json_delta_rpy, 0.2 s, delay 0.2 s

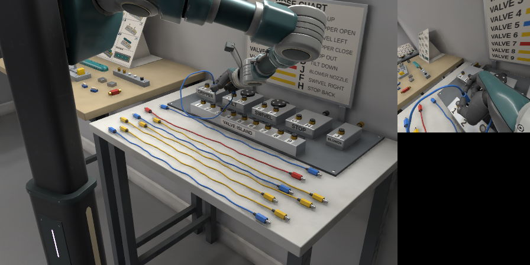R 503 -122 103, -9 79 -61, 99 12 1, 1, tips 18 35 106, 19 58 108, 6 45 62, -10 43 56, -22 42 50. Base. Camera -656 -643 600, 79 39 -46, 43 -90 -2

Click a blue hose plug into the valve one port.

{"arm": {"position": {"x": -0.5, "y": 12.7, "z": -7.0}, "rotation": {"roll": 1.5, "pitch": -0.6, "yaw": 0.1}, "grip": 0.00, "thumb": {"thumb_x": 0.0, "thumb_y": -1.0, "thumb_z": 1.0}}}
